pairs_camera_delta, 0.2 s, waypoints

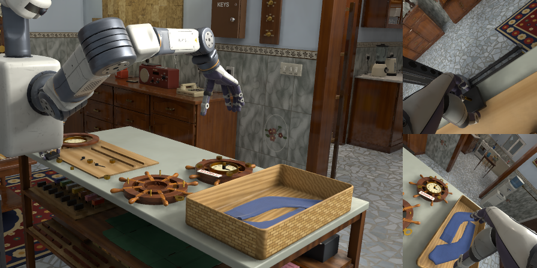R 48 -72 1272, -3 97 25, 71 -15 68, 96, tips 15 -12 123, 21 106 124, 4 106 125, -13 107 122, -28 104 102. L -651 85 1898, 11 91 40, 69 -37 63, 32, tips 15 -16 125, 15 -84 126, 7 -43 74, -10 -40 66, -21 -39 60. Base. Camera 599, 3 -97 -25

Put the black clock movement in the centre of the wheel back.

R: position x=+0 y=+0 z=+0 | L: position x=+0 y=+0 z=+0 grip=-3 thumb thumb_x=+0 thumb_y=-2 thumb_z=+0 index index_x=+0 index_y=+2 index_z=+0 middle middle_x=+0 middle_y=+0 middle_z=+0 ring ring_x=+0 ring_y=+0 ring_z=+0 little little_x=+1 little_y=+0 little_z=+0
